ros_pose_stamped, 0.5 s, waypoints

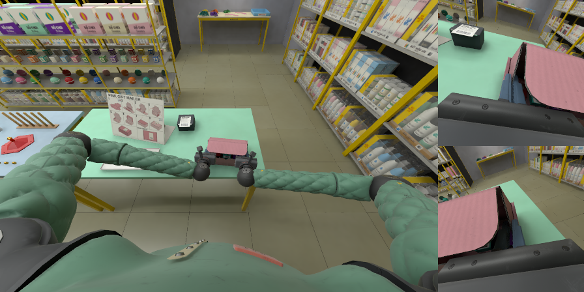R 665 -92 106, 94 -4 -35, -5 -100 -2, 8. L 672 127 108, 94 -2 -34, -1 -100 2, 2. Base. Head 6 50. Camera 139 8 792, 63 7 -77, 10 -99 0
right_pose: {position: {x: 0.6651, y: -0.0924, z: 0.1062}, orientation: {x: 0.821, y: -0.025, z: 0.571, w: 0.005}}
right_gripper: {position: 0.0081}
left_pose: {position: {x: 0.6720, y: 0.1266, z: 0.1077}, orientation: {x: 0.819, y: 0.002, z: 0.574, w: 0.011}}
left_gripper: {position: 0.0022}
base: {forward: 0.0000, left: 0.0000, turn_left: 0.000}
head: {pan: 0.103, tilt: 0.871}

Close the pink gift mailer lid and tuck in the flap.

right_pose: {position: {x: 0.6164, y: -0.1075, z: 0.1462}, orientation: {x: 0.904, y: 0.030, z: 0.427, w: 0.023}}
right_gripper: {position: 0.0257}
left_pose: {position: {x: 0.6714, y: 0.1254, z: 0.1038}, orientation: {x: 0.819, y: 0.000, z: 0.574, w: 0.010}}
left_gripper: {position: 0.0001}
base: {forward: -0.0001, left: 0.0001, turn_left: 0.001}
